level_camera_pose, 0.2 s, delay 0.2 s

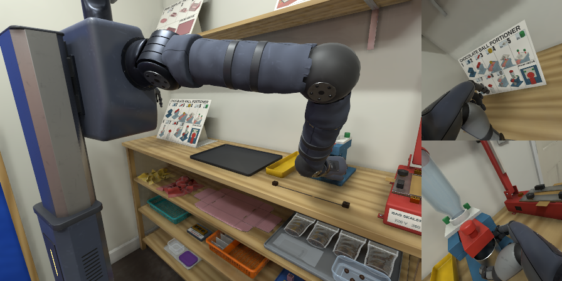R 400 292 722, 17 42 89, 98 -1 -18, 47, tips 15 12 124, 24 75 125, 6 74 125, -10 43 56, -22 42 51. L -302 99 1163, 0 100 1, -31 1 -95, 72, tips 15 12 123, 15 -105 123, 6 -44 74, -10 -40 66, -21 -39 60. Base. Camera 348, -1 25 97, 100 4 0
R600573430517542589598499482047t500500500i500500500m500500500r500500500l500500500 L424525541500600501469501405072t500500500i500500500m500500500r500500500l500500500 B500500500

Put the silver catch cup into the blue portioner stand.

R604574434517542589598499482032t501516498i500492498m500492498r500499500 Lt500501499m500500499
